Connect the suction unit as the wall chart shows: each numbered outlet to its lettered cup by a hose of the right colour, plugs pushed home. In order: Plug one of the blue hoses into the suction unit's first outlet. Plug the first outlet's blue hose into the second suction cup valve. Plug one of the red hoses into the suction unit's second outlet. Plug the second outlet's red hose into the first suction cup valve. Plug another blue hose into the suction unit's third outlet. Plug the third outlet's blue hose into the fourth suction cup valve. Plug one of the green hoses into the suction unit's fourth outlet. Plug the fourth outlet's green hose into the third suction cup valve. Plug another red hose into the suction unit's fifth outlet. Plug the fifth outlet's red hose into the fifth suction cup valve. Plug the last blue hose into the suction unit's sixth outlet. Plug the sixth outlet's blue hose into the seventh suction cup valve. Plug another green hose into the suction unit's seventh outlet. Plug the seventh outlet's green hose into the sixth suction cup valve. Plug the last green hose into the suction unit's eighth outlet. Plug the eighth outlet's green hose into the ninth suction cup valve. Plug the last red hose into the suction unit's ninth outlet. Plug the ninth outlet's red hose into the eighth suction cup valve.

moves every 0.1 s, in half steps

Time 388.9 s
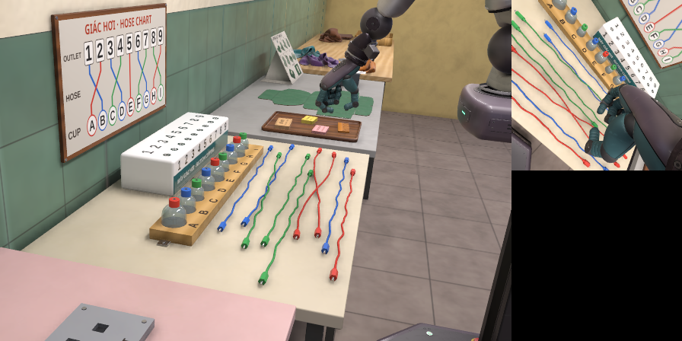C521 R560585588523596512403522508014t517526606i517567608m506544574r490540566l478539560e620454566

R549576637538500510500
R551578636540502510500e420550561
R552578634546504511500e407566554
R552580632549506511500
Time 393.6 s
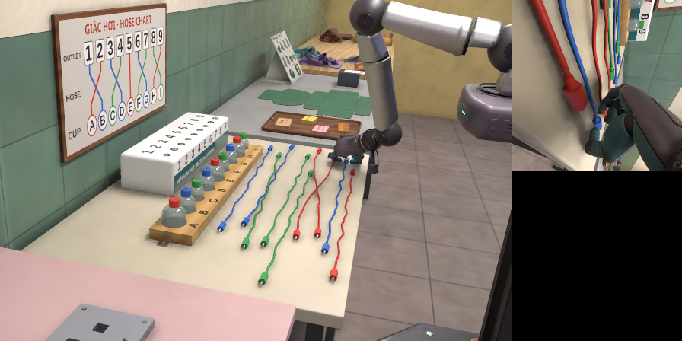C521 R583641656517568572403499524014t517526606i517567608m506544574r490540566l478539560e574523598

Ri500501500
hold
hold
hold
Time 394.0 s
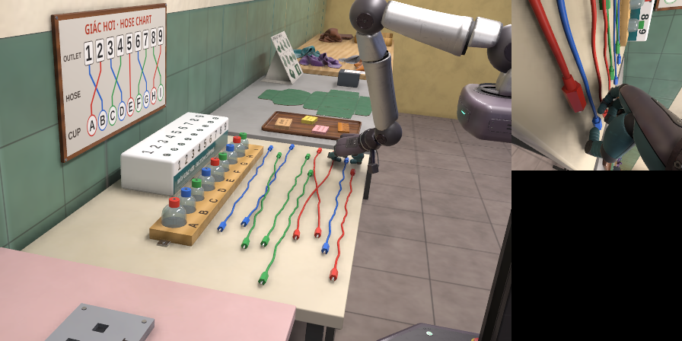C521 R583641656518568571403500524015t517526606i517568608m506544574r490540566l478539560e574522598

hold
R501504502499498498500
R501508502
R503510500
R503512500
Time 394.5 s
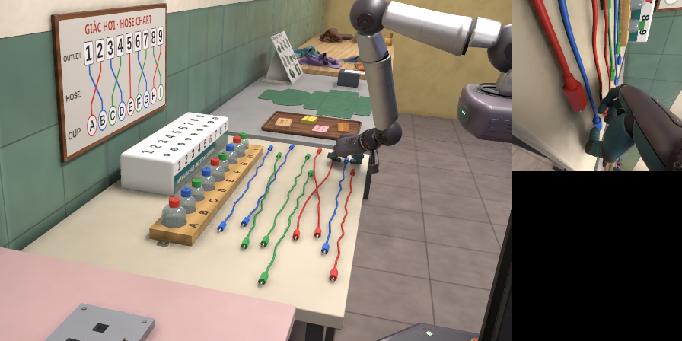C521 R583641656517568571403500524014t516527606i517568607m506544574r490540566l478539560e574522598

Rt501505501i500496501
hold
R504512499
Ri501496501
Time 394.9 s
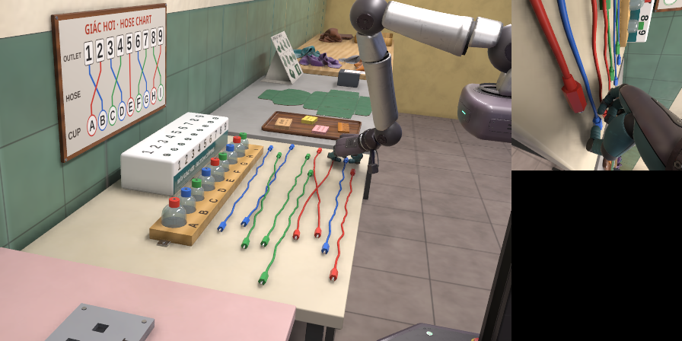C521 R582641656517568572403499523010t516530606i517566607m506544574r490540566l478539560e574523598

Ri501496501
hold
Rt502502500i501495501
Rt502503500
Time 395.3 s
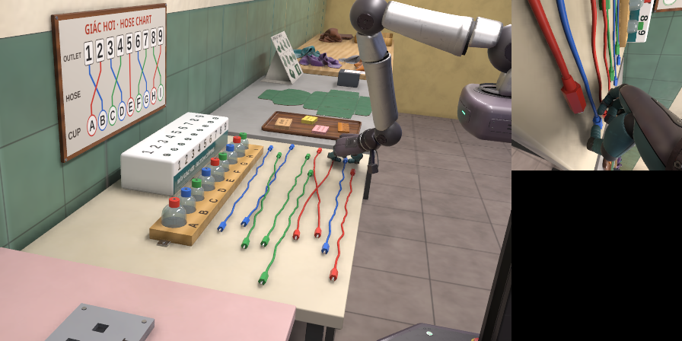C521 R582641656516568572403499523008t516531607i517565608m506544574r490540566l478539560e574523598

hold
R509514498497500497500i500499500
Rt501502500
Rt501499500
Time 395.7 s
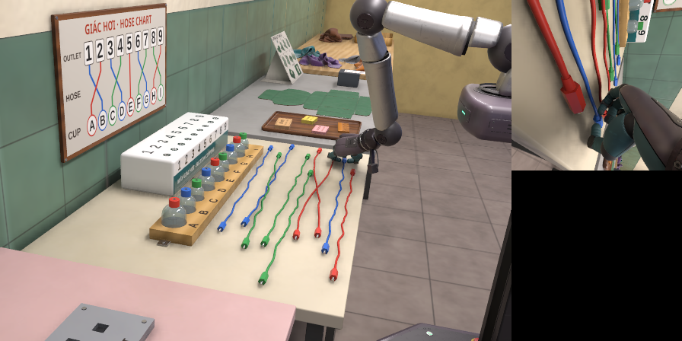C521 R582641656516568571403499523006t516534606i517566607m506544574r490540566l478539560e574522598

Rt502504497i502492497m500500498r500500498l501500499
Rt503510494i503485494m500500497r500500497l501500497
Rt503516491i504481491m500500497
Rt502514493m500500497r500500497
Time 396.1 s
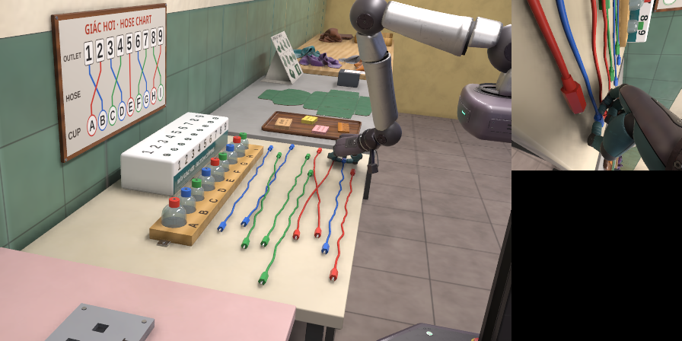C521 R582641656516568571403499523002t517536604i518563606m506544572r490540564l479539557e574523599

Rm500500497r500500497l501500498
Rm500500497l501501498
R507508499i503484493m500500497r500500497l501501498
R507498499t502512493m500500497r500500497l500500498
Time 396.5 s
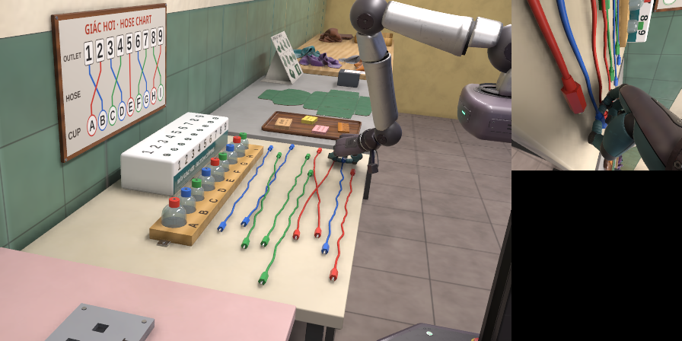C521 R582641656516569571403499523000t518538604i518562606m506544568r490540561l479540555e574522599

R507484499
R507466499t502513492i504483491m500500497r500501497l500500498
R504452499
R502460499t501511494i503486493m500500497l500501498
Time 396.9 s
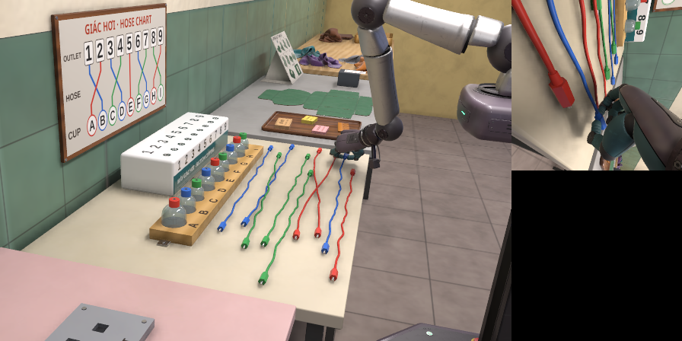C521 R583637656517569571403500523000t519538604i518560607m506544565r490540558l479540553e575518598

R502478499t500507497i502491496m500501498r500501498l500501498
Rt499505498i501492497
Rm500501499r499501499l500501499
Rt500506497r499502500
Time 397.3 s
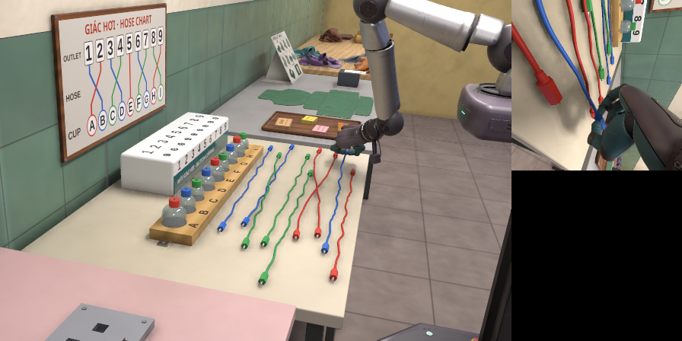C521 R583634656517569571403501523001t518537605i518560607m506545563r490541556l478541551e575515597

hold
hold
R489478493500502503500
R473454484498502504500t501507497i502492496
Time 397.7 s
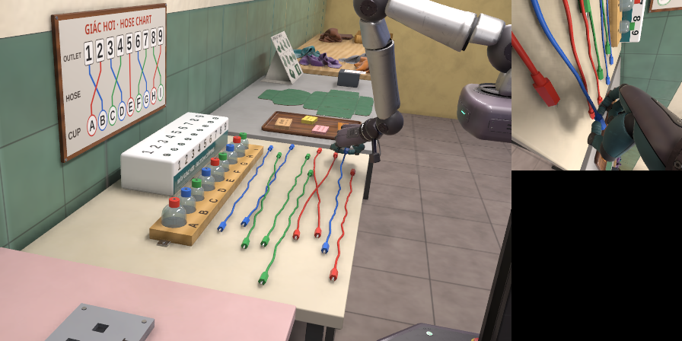C521 R582632655517569571403500524001t518537605i518560607m506545562r490543556l478542551e575514596

R451422471495504507500
R435402458491506508500t501508496i502491496
R416392443486512515500
R405396426480516520500
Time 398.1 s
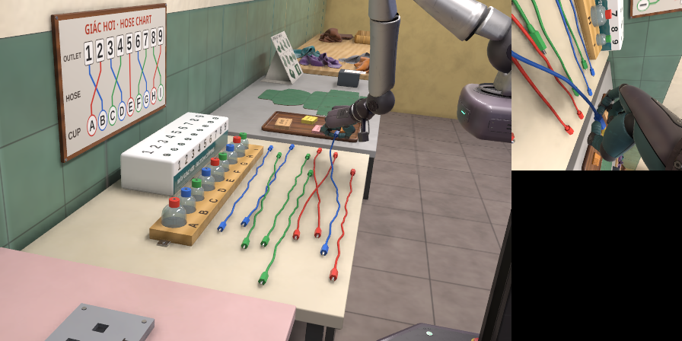C521 R570616647516574566404495529001t518537605i519560608m506545562r490543556l478542551e579496588

R396410413474522528500
R394422404470526533500
R391432401467528536500e544432441
R393436400467528539500e539446448
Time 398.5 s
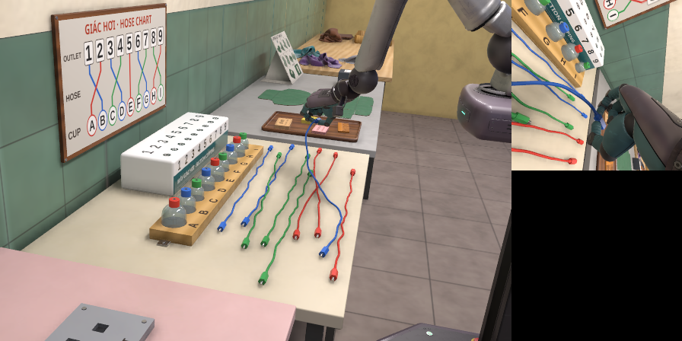C521 R551603630509586549412484545001t518537605i519560608m506545562r490543556l478542551e588479575

R393438400467528539500e535456452
R394438398467528539500t501510495i501490495
R392438398467526539500t501509496i501491495
R392438398469526540500t501511495i501489495
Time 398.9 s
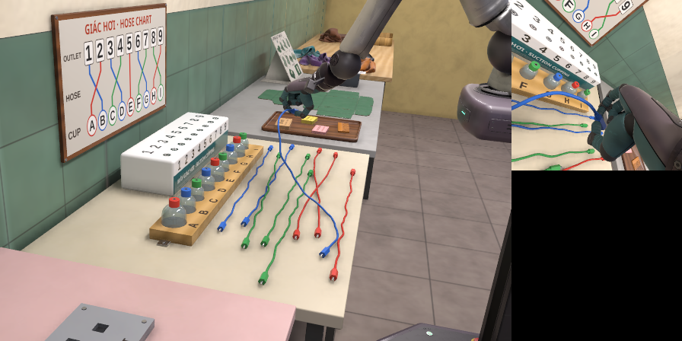C521 R531593612494595531426475562001t518537605i518560607m506545562r490543556l478542551e593472567

R392438398470526539500t502513493i503487493
R394440398470526539500t502515492i503486492
R394440398471524540500t502516491i503484490
R393440400471522540500t502518489i500482488
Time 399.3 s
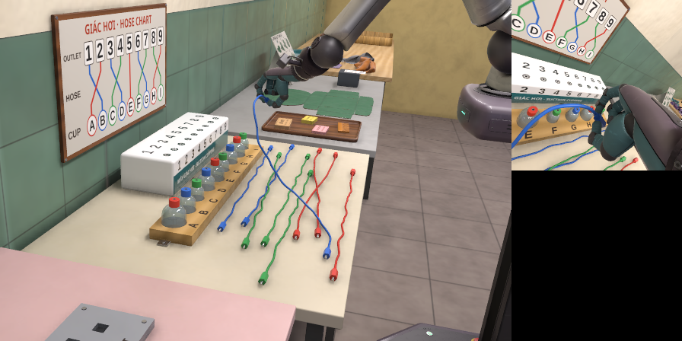C521 R511583593475595517443472577000t517538605i520560608m506545562r490543556l478542551e595471561

R390442402473522539500t504518488i501481487
R387448402471522540500
R385462412471520543500t504518489
R381480423470520544500
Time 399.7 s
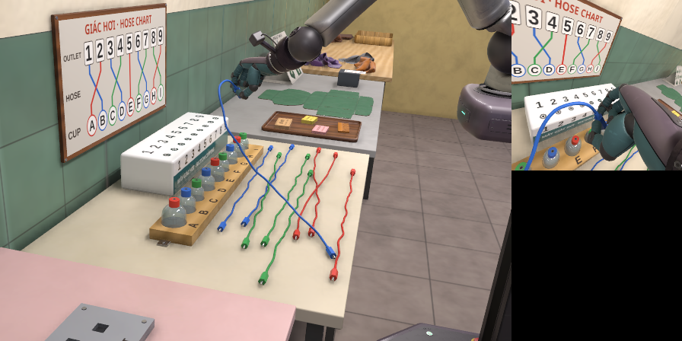C521 R493575578456590507459474587000t519538604i518560607m506545562r490543556l478542551e592475557

R385510449470518544500
R388540474468518546500
R400578509470516544500
R411606537470514542500
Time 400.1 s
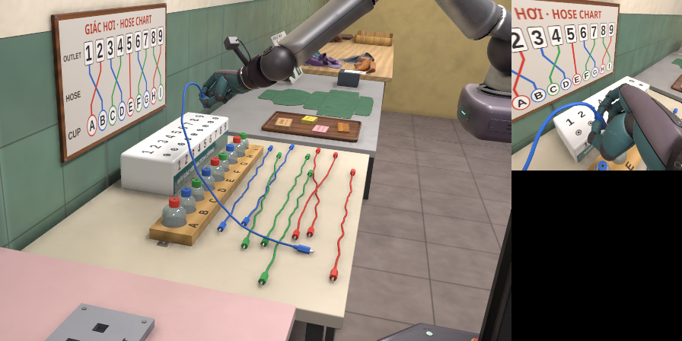C521 R469582571432573497477483596000t519538604i518560607m506545562r490543556l478542551e581490554

R418620549473512536500
R424618544476512531500
R433602529483510523500
R442584515489506515500
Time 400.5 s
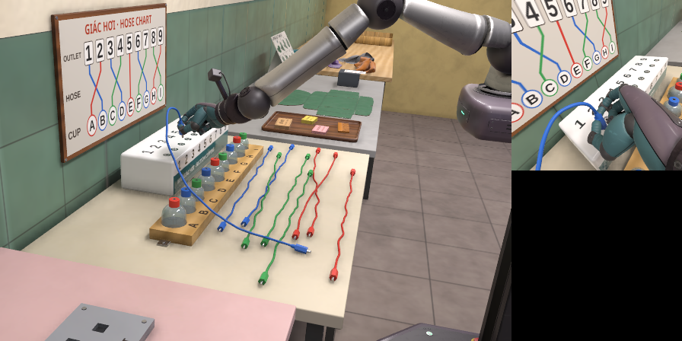C521 R455601577421560493486493599000t519538604i518560607m506545562r490543556l478542551e570515557

R456562507495504510500
R470542505
R484524503
R494510502498500501500t502516491i504483489
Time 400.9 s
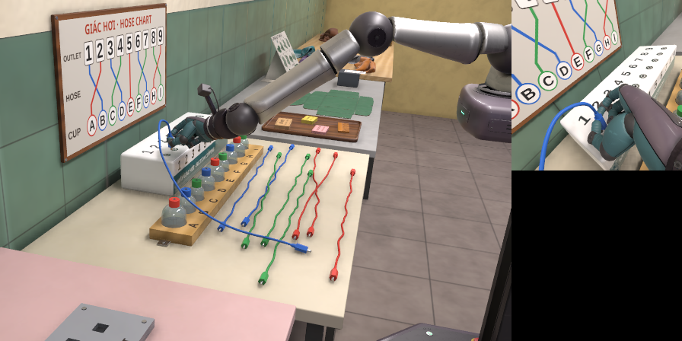C521 R449608578419558493487494599000t519538604i518560607m506545562r490543556l478542551e568530559

Rt502512494i503486492r500501499
Rt501507497i502491495m500501499r500501498l500501499
Rr500501499
hold
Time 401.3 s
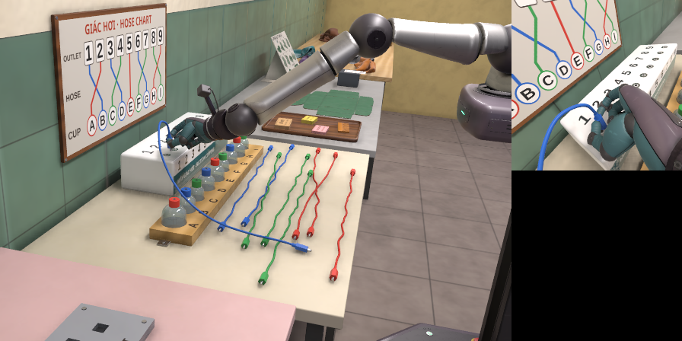C521 R449609578419558493487494599001t518537605i519560608m506546561r490544555l478543550e568531559

Rm500500501l500499501
R504496502
hold
hold
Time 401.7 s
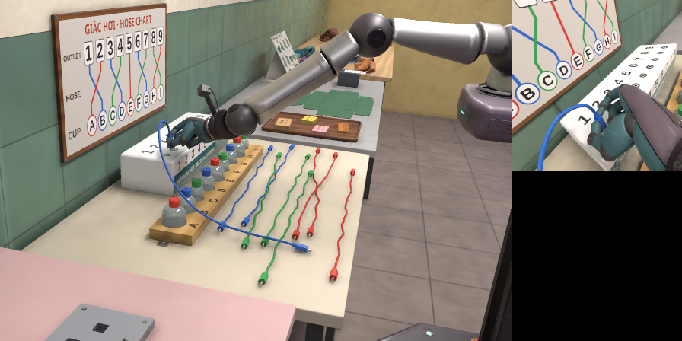C521 R449608578419558493487494599001t518537605i519560608m506546562r490544555l477542550e568531559

hold
hold
hold
hold
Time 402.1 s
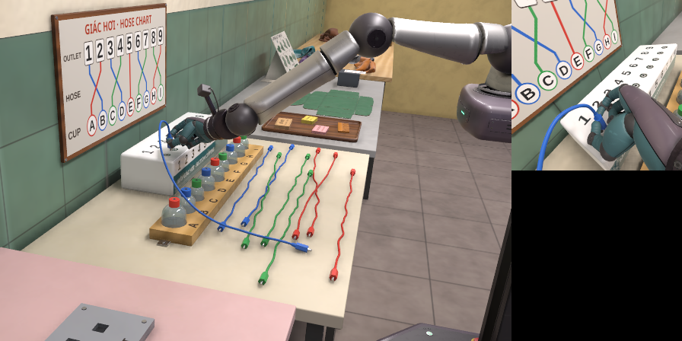C521 R449608578419558493487494599001t518537605i519560608m506546562r490544555l477542551e568531559

hold
hold
hold
hold
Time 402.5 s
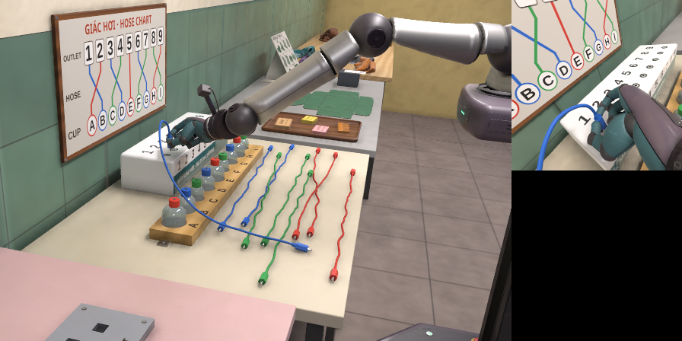C521 R449608578419558493487494599001t518537605i519560608m506546562r490544555l477542551e568531559

hold
hold
hold
R500498503500500506500
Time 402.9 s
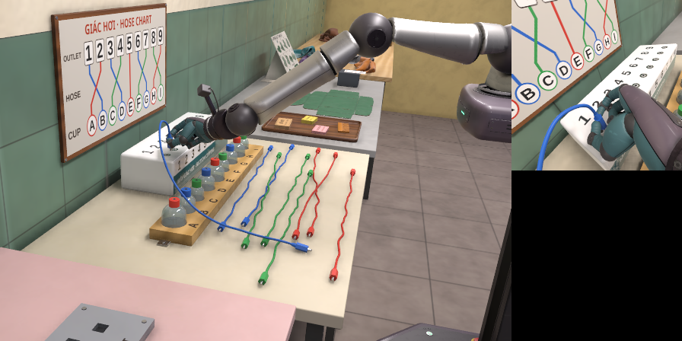C521 R449608578419558493487494599001t518537605i519560608m506546562r490544555l477542551e568531559

R498500501499500508500
R496504501498502513500
R496504498498502513500
R497506500498500510500
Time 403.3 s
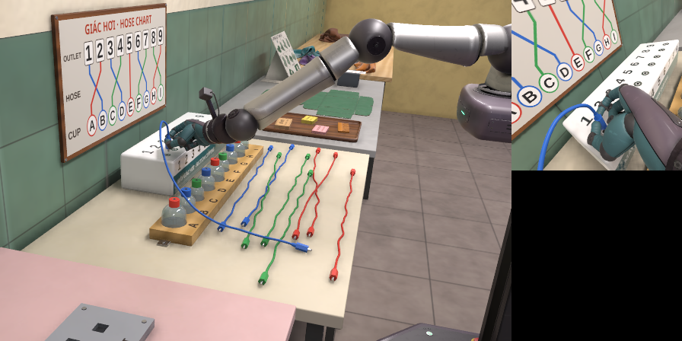C521 R448609578415552493488494599001t518537605i519560608m506546562r490544555l477542551e568534558

R500506500500500506500
R501506502500500503500
R503508500
R503506500
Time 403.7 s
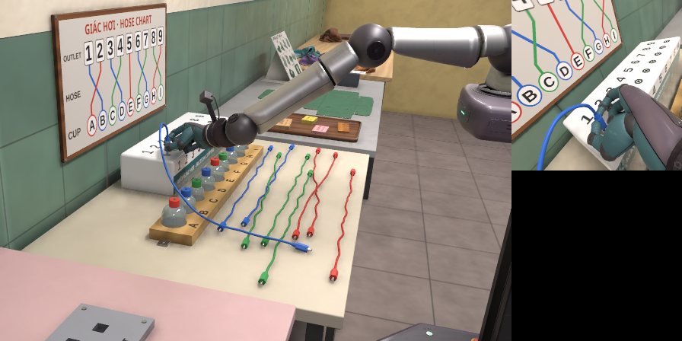C521 R447611578414550493488494599001t518537605i519560608m506546562r490544555l477542551e568537558

R504506502
R503504503
R504506502
R504506502i501492496r500499500l501500500
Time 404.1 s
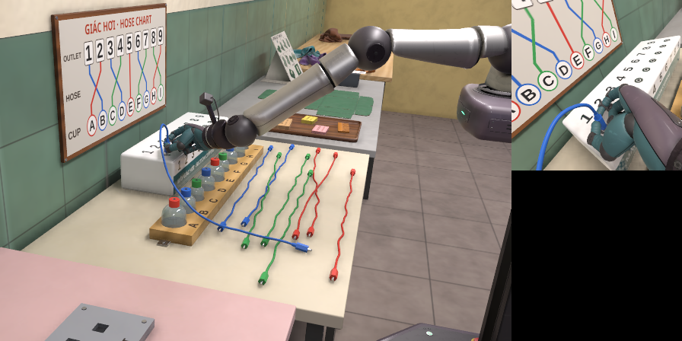C521 R447611578414550493488494599001t519537605i519560607m506546562r490544555l477542551e568538558

R504506502t502511494i502490494
R504506502t502513493i502488493
Rt502515492i502486492
Rt502516491i502484491
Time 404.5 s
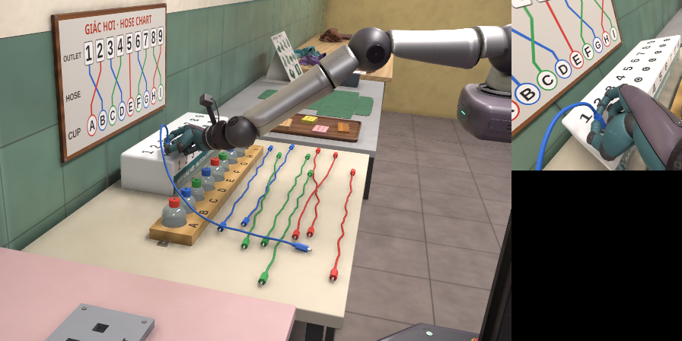C521 R447612578414550493488494599000t520537605i521559607m506546562r490543555l478542550e568539558

Rt502518489i502482489
Rt502519488i501481488
Rt502518489
Ri503482488
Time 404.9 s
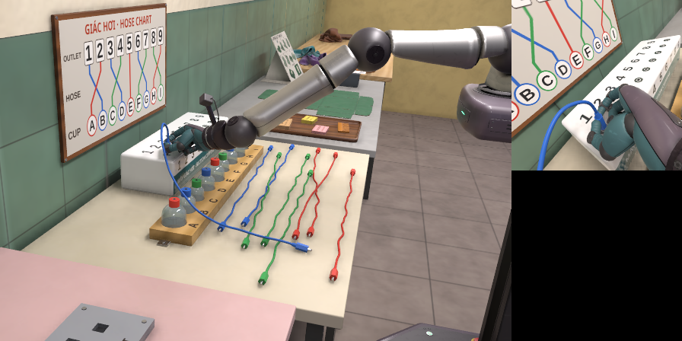C521 R447612578414550493488494599000t519538604i518560607m506546562r490543555l478542550e568539558

hold
hold
hold
hold
hold
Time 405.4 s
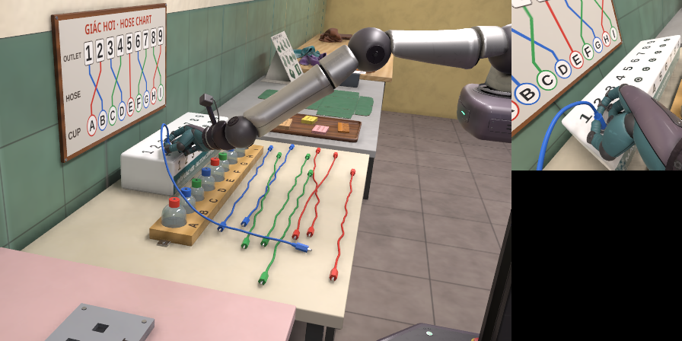C521 R447612578414550493488494599000t520538604i519560607m506546562r490543555l478542550e568539558

R504502499502500496500
R503502497508500488500
R503504497511500485500
R504506499511500488500
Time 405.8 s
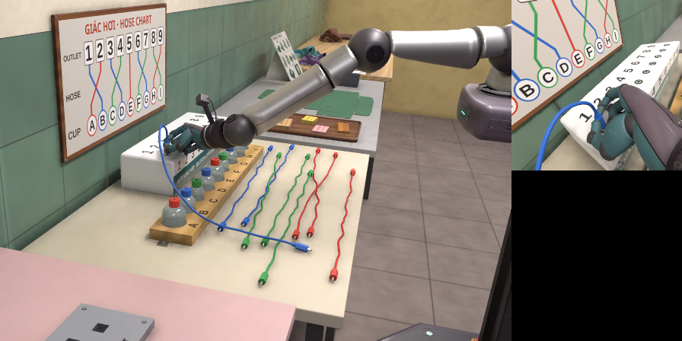C521 R447612578416555495488491599000t520538604i519560607m506546562r490543555l478542550e568539558

R507510499508500493500
R507512499506500495500
R509516498506500495500
R510518499506500492500
